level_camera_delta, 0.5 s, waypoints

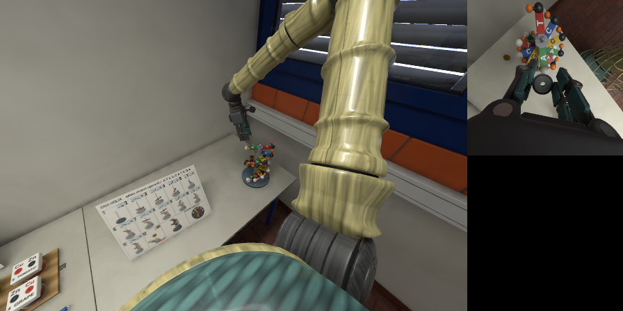R 62 488 685, 31 94 -10, -30 0 -95, 38. Base. Head -42 43. Camera 839, 0 68 73, 100 0 0

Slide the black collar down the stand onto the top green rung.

R593511498500488499462 B500500500
